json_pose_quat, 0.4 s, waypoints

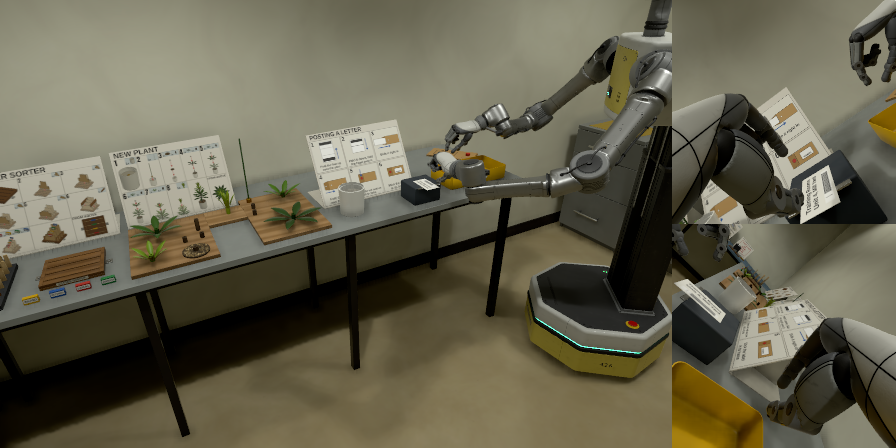R 692 -41 906, 50 0 -87, 77 47 44, 8, tips 16 33 134, 17 67 135, 7 47 80, -11 43 71. L 741 233 904, 40 -53 -74, -45 59 -67, 25, tips 14 -21 134, 17 -79 135, 7 -47 80, -11 -43 71. Base. Camera 711 1820 1530, 23 -85 -47, -97 -24 -5
{"right": {"position": [0.692, -0.041, 0.906], "rotation": [0.222, 0.499, 0.827, 0.131], "gripper": 0.008, "thumb": [0.016, 0.033, 0.134], "index": [0.017, 0.067, 0.135], "middle": [0.007, 0.047, 0.080], "ring": [-0.011, 0.043, 0.071]}, "left": {"position": [0.741, 0.233, 0.904], "rotation": [0.114, -0.299, 0.884, -0.340], "gripper": 0.025, "thumb": [0.014, -0.021, 0.134], "index": [0.017, -0.079, 0.135], "middle": [0.007, -0.047, 0.080], "ring": [-0.011, -0.043, 0.071]}, "base": [0.000, 0.000, 0.000]}

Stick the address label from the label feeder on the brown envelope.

{"right": {"position": [0.692, -0.040, 0.906], "rotation": [0.221, 0.501, 0.826, 0.132], "thumb": [0.015, 0.033, 0.134], "index": [0.016, 0.068, 0.135], "ring": [-0.011, 0.043, 0.072]}, "left": {"position": [0.741, 0.233, 0.884], "rotation": [0.114, -0.299, 0.884, -0.339], "gripper": 0.021, "thumb": [0.014, -0.027, 0.134], "index": [0.017, -0.073, 0.135], "middle": [0.006, -0.046, 0.081]}, "base": [0.000, 0.001, -0.001]}
